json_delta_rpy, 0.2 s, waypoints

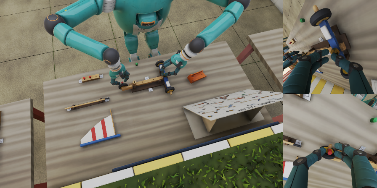R 490 -260 885, 1 7 -100, -43 90 6, 21, tips 0 -19 146, 12 20 147, -12 19 146. L 509 -5 890, 2 -58 -82, 51 71 -49, 4, tips 0 11 145, 12 -10 147, -12 -10 147. Base. Camera 940 -260 1715, -38 10 -92, 26 97 0

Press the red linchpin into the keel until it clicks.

{"right": {"position": {"x": 0.4, "y": -0.1, "z": -0.2}, "thumb": {"thumb_x": 0.0, "thumb_y": -0.5, "thumb_z": 0.1}, "index": {"index_x": 0.0, "index_y": -1.6, "index_z": 0.0}, "middle": {"middle_x": 0.0, "middle_y": 0.2, "middle_z": 0.4}}, "left": {"position": {"x": -3.8, "y": -0.9, "z": -10.2}, "rotation": {"roll": 0.3, "pitch": 1.0, "yaw": -0.2}, "grip": 0.14, "thumb": {"thumb_x": 0.0, "thumb_y": 12.8, "thumb_z": 4.8}, "index": {"index_x": 0.0, "index_y": -0.4, "index_z": 0.1}, "middle": {"middle_x": 0.0, "middle_y": -0.4, "middle_z": 0.1}}}
